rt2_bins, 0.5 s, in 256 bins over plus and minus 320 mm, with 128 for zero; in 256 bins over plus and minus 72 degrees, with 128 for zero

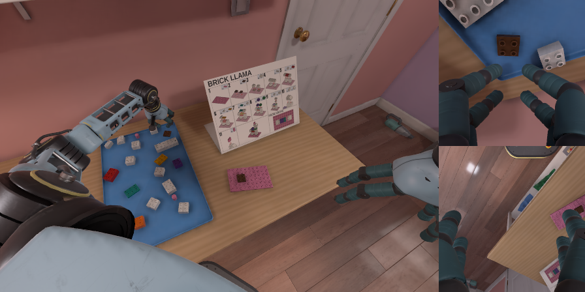R 361 -159 320, 0 0 -100, 0 100 0, 112, tips 19 -66 131, 19 66 131, -19 66 131, -19 -66 131. L 518 532 68, 31 16 -94, -45 89 0, 21, tips 19 19 131, 19 -19 131, -19 -19 131, -19 19 131. Base. Camera 119 37 643, 54 30 -79, 48 -88 0

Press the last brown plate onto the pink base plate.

0 128 128 128 128 128 128 0 128 128 128 128 128 128 128 128 128 128 128 128 128 126 120 128 128 125 206 128 128 128 128 128 128 128 128 128 128 128 128 128 128 128
